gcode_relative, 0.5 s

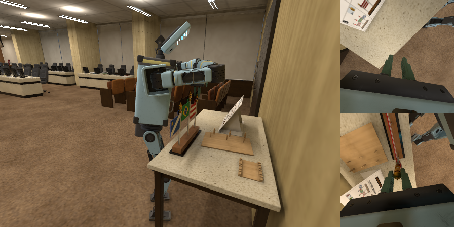R 293 -2 324, 1 1 -100, -88 48 -1, 20. L 450 357 352, 0 0 -100, -100 -3 0, 24. Base. Camera 5 -1234 568, 6 95 -31, 100 -6 2

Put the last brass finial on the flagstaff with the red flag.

T1 G91 G1 X1.1 Y1.0 Z-2.4 A0.0 B0.0 C0.0 S17.0
